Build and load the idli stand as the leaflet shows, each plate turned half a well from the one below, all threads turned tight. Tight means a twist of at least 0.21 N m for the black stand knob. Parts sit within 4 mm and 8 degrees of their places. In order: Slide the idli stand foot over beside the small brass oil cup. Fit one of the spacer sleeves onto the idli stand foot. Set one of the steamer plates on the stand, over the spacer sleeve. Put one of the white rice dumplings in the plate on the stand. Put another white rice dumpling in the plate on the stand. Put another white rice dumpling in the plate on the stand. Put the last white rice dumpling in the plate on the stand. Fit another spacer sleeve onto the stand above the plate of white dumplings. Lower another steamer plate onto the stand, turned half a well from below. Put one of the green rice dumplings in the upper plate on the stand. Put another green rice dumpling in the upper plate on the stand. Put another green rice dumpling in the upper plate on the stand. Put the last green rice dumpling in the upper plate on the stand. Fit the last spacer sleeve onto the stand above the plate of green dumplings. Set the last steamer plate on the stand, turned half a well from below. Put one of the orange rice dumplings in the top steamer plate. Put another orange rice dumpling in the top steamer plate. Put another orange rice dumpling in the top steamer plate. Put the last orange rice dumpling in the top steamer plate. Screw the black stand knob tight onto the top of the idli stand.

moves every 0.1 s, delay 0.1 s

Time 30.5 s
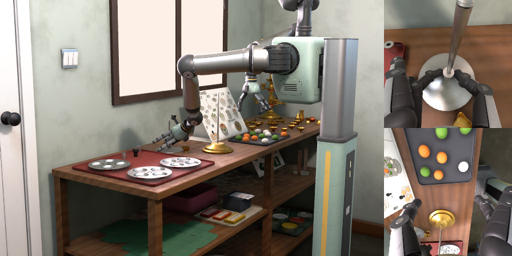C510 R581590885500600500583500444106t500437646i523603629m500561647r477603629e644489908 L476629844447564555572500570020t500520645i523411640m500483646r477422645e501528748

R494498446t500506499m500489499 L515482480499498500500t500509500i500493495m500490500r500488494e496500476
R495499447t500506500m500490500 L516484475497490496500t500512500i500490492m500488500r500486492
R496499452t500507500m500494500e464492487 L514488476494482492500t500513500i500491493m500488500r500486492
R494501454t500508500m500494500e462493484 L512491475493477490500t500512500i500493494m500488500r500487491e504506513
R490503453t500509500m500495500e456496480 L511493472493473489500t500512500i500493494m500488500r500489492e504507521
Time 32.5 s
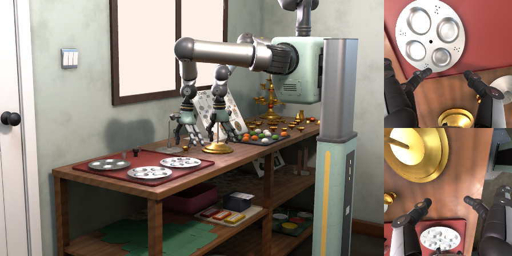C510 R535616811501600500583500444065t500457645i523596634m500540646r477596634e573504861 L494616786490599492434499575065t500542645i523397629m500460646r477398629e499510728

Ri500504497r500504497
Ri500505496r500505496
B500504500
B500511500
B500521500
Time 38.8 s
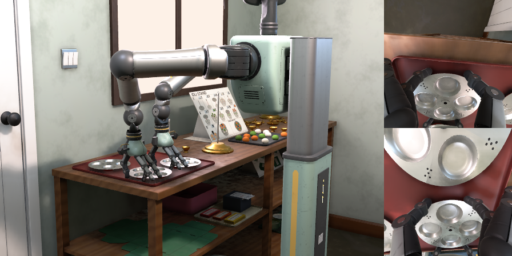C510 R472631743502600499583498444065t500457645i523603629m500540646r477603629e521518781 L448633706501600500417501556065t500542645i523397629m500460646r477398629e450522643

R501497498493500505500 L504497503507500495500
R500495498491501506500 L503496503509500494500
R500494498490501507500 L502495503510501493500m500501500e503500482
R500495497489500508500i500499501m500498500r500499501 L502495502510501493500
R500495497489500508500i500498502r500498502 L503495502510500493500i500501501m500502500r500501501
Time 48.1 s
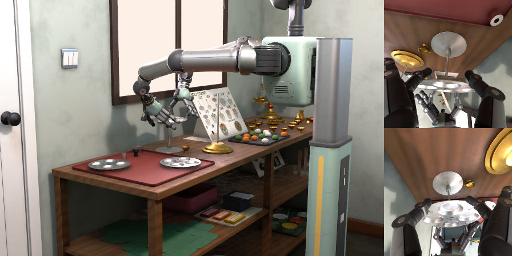C510 R486596865483594469584497446069t500457645i523601631m500544646r477601631e571507857 L464603829532581549415502553067t500544645i523400631m500459647r477404635e492522738

hold
R501510496 L505511501
R501523497500501500500 L504524501
R500533497 L504533502500502500500
R500536497e491533491 L503536502
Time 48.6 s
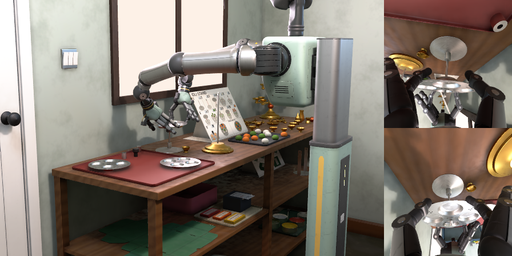C510 R486603865484594470584497446069t500457645i523601631m500544646r477601631e570510857 L464610829533581548415502553067t500544645i523400631m500459647r477404635e493525739

R501537496500502501500e493534493 L504537502
R501535496 L504535501500501501500
R501527496 L505527501
R500519496 L505519501
R500508496 L505508501500501500500
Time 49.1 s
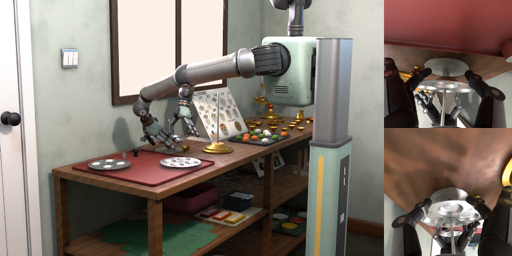C510 R486621865483594470583497445069t500457645i523601631m500544646r477601631e568524854 L464628830533581548416502554068t500544645i523400631m500459647r477404635e499537747

R501502496
hold
L503499498t500498500m500501500
hold
hold
Lm500501500
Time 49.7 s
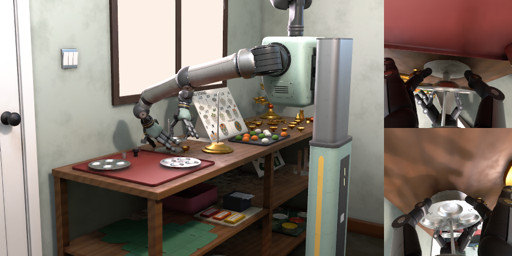C510 R486623864483594470583498445067t500457645i523601631m500543646r477601631e568526854 L464630830534581548417502555065t500542645i523400631m500460647r477404635e501540750

hold
Rt500502500m500495500 Lt500497500m500504500
R503499501t500506499i500499501m500488499r500499501 L501499496t500490499i500501501m500514498r500497497
R505500504t500511499i500496504m500481498r500496504 L499499493t500482497i500504503m500526494r500499499
R507499506i500493506r500493506 L497498490t500475495i500506505m500533490r500502501
R508496508t500505499i500493506m500494499r500493506 L497496489t500477494i500507505m500527491r500503502
R509491509t500499500i500505495m500507501r500505495 L497491488t500490498i500506505m500507499r500503502
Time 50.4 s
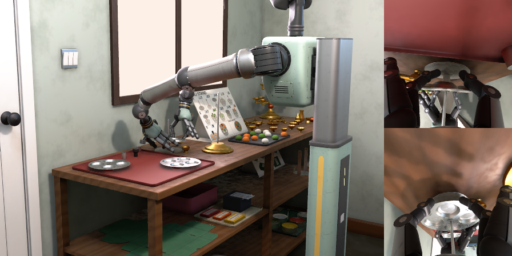C510 R487623866482594470583498445044t500465644i523597634m500527645r477597634e568526855 L463630828534581547417502555027t500528643i523403634m500483642r477407637e500540749

R509485508t500494501i500505496m500512502r500505496 L496484488t500504502i500507505m500489506r500502501
R508482503t500491501m500513502 L498481490t500514504i500507504m500477508
R505488499 L501487494t500508504i500492494m500485506r500489492
Ri500504496m500504500r500504496 Lt500508503m500489503
Rt500498500 Lt500509502i500489492m500491501
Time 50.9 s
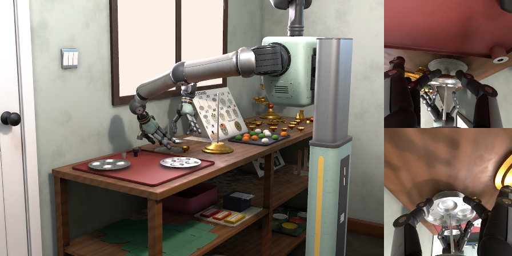C510 R490617869482594470583498444061t500460645i523599632m500539647r477599632e572521859 L461624824533581547417502555031t500526644i523411640m500477645r477414642e495534742

Ri500503497r500503497 L502499499t500510501i500494495
R502498499 Lt500509500i500496496r500496497
Lt500503500i500497497r500496497
Lt500499499m500499500r500496497
Lr500496496
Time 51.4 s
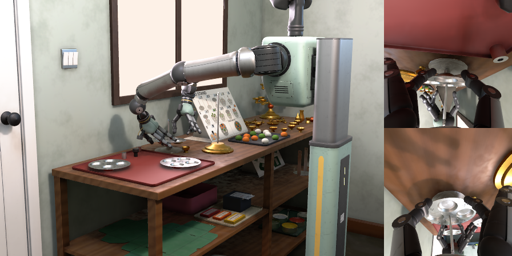C510 R490617869482594470583498445064t500458645i523599632m500540647r477599632e571521859 L461624824534581547417502555050t500536645i523400632m500469646r477402633e495534743

R503499500i500504496r500504496
R514496503501500499500 L500497495t500499500r500497497
R528490506503500499500e520487522 L498495492
R541484510504500498500e531481532 L497489491
R551481513505500497500 L499484491
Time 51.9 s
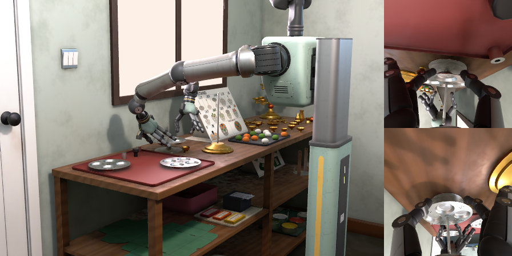C510 R495615870483595472583498444064t500458645i523600632m500540647r477600632e577517865 L460623823534581547417502555048t500534645i523401632m500468646r477398629e495534741

R555480514506500496500 L500477493
R555479514506500496500 L503471497500498501500
R555480514505500496500e540483520 L511465504498494501500
R554480514505500496500e541489518 L518459510496490502500
R554479515505500496500 L524454515496489503500
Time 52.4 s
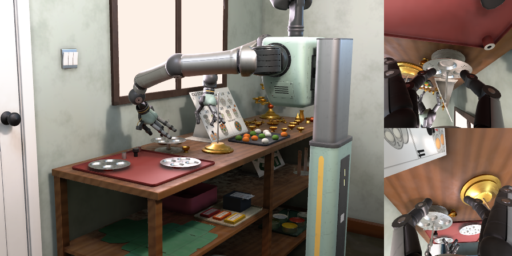C510 R523605878489598482583499444064t500458645i523599632m500540647r477600632e601504880 L460610821531582548414502552048t500534645i523401632m500468646r477398629e490525732

R556480515506500496500 L526454516496488503500
R555480514506500496500 L527454517495487502500
R554480514505500496500 L526455518495487502500
R553480514505499496500 L525456518495488502500
R552481514506500496500 L524459517495489501500
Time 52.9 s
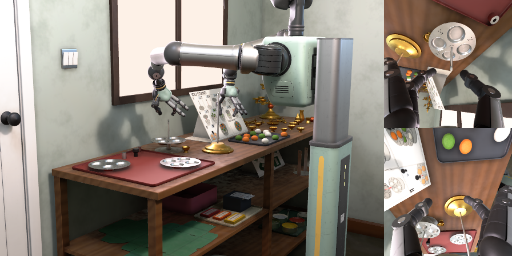C510 R553594887494600493583500444064t500458645i523599632m500540647r477599632e627498887 L473586831515587546405500530048t500534645i523401632m500468646r477398629e489513727

R542484511505500496500e529494499 L520467513496491501500
R530488507503500497500e519495498 L514476509497493501500
R516493503 L506486504
hold
R500499499
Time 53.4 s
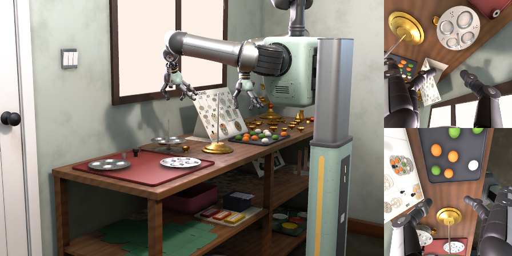C510 R573587893499600499583501444064t500458645i523599632m500540647r477599632e644496887 L482570838506590542401499516048t500534645i523401632m500468646r477398629e492504734

hold
hold
L502499498
hold
R500498498
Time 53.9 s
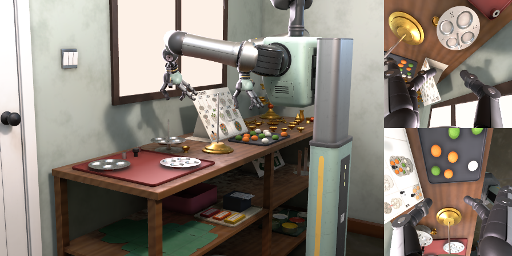C510 R573587893500600499583500444064t500458645i523599632m500540647r477599632e643496887 L482570838507590542401500516048t500534645i523401632m500468646r477398629e492504734

hold
hold
hold
hold
B501496498
B502487493
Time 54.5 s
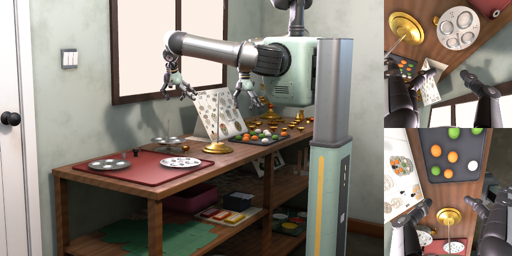C510 R573587893500600499583500444064t500458645i523599632m500540647r477599632e643496887 L481570838507590542401500516048t500534645i523401632m500468646r477398629e492504734

B504477487
R503501502500500500500 B505468482
L504499504 B506459477
B507451473
B508445470
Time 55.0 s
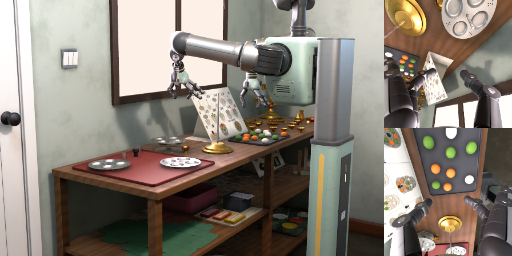C510 R586587906500600500580500440064t500458645i523599632m500540647r477599632e656496897 L492571856509590542402500521048t500534645i523401632m500468646r477398629e498504753

B508442468
B509438465
R501499499 B509436464
B509435463
B509437465
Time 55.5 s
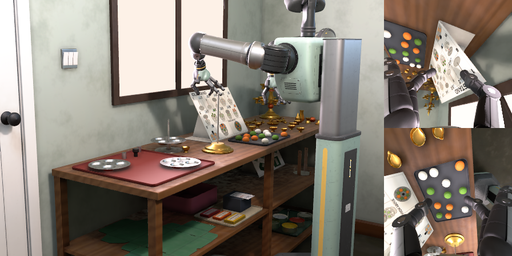C510 R622587938500600500572500430064t500458645i523599632m500540647r477599632e690496920 L522570901514590541406500533048t500534645i523401632m500468646r477398629e515504797

B509440466
B508445469
B507450472
B506457476
B505465481
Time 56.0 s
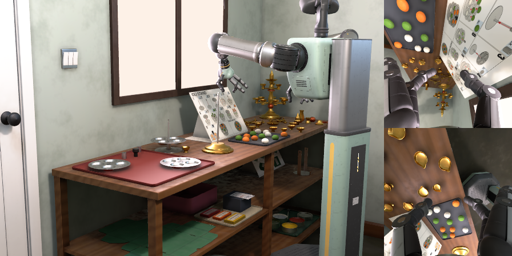C510 R664587967500600500562500422064t500458645i523599632m500540647r477599632e731496941 L560570943519590538411500545048t500534645i523401632m500468646r477398629e540504843

B504474485
B503483490
B501493496
hold
hold
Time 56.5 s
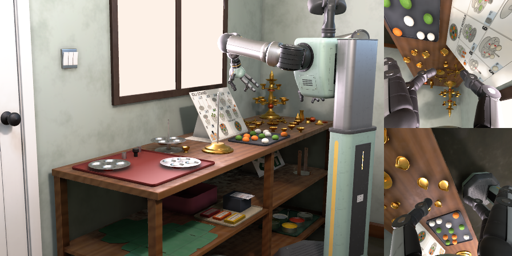C510 R677587975499600500559500419064t500458645i523599632m500540647r477599632e741496945 L573570955520591537413500549048t500534645i523401632m500468646r477398629e547504853

hold
hold
hold
hold
hold
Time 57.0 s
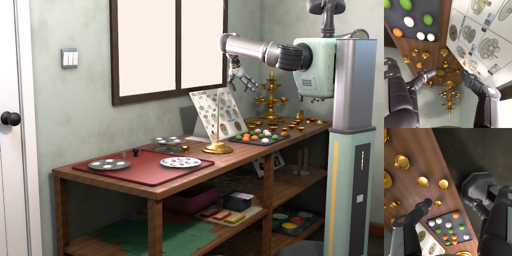C510 R676587974500600500559500419064t500458645i523599632m500540647r477599632e741496945 L572570954521590538413500549048t500534645i523401632m500468646r477398629e547504853

hold
hold
L510511497499496501500
L520525497497492502500
L530538496495488502500
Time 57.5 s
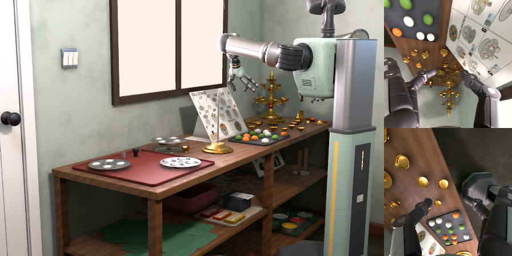C510 R676587974500600500559500419064t500458645i523599632m500540647r477599632e741496945 L573572954519591538412500547048t500534645i523401632m500468646r477398629e547505853

L535544496494485502500
L537547495494484502500
L538548495494484502500
L538548495494484501500
L537548495494484501500
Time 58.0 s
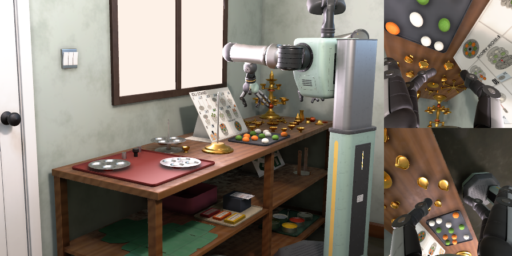C510 R676587974500600500559500419064t500458645i523599632m500540647r477599632e741496945 L594599952505595530402500519048t500534645i523401632m500468646r477398629e559520867

L535547495494484501500
L534546496494485500500
L524538497496489500500e530519515
L513528497498494500500e519514508
L505514498
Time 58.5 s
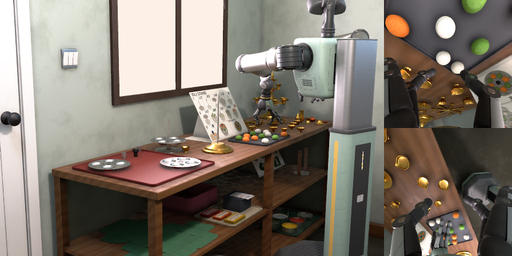C510 R676587974500600500559500419064t500458645i523599632m500540647r477599632e741496945 L609621950498598521400500495048t500534645i523401632m500468646r477398629e573531875

L501504498500499500500
hold
hold
hold
L500499498
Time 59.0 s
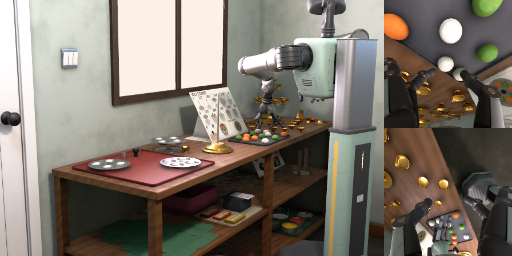C510 R676587974500600500559500419064t500458645i523599632m500540647r477599632e741496945 L610625950498598521400499492048t500534645i523401632m500468646r477398629e575533876

L500500498
L503506498
L505511498
L500509498
L494505498
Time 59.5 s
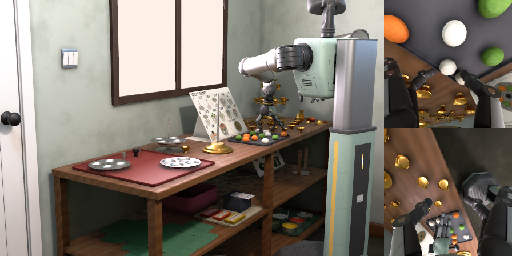C510 R676587974500600500559500419064t500458645i523599632m500540647r477599632e741496945 L612628950498598520400499492048t500534645i523401632m500468646r477398629e576534876

L492503497
L493503497
hold
hold
hold
